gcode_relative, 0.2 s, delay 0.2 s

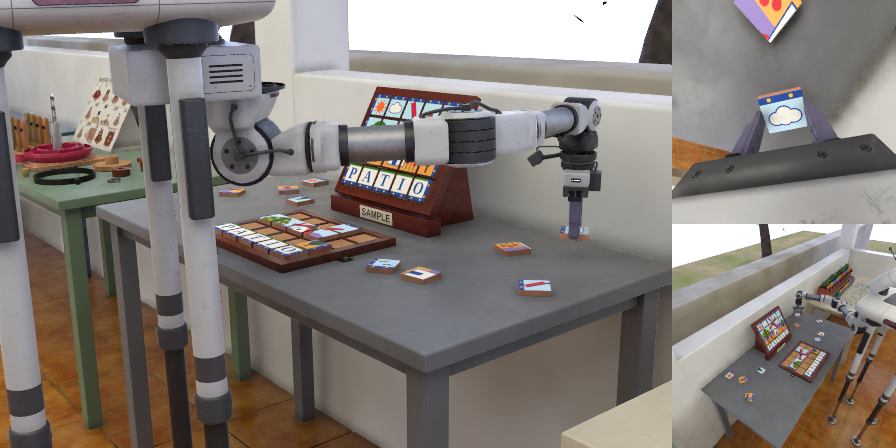R 900 -11 63, 1 1 -100, 64 77 1, 55. Base. Camera -146 -1365 512, 36 90 -25, 93 -37 -3

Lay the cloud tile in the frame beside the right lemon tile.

G91 G1 X-36.4 Y17.9 Z0.6 A0.0 B-0.1 C-8.4 S50.3
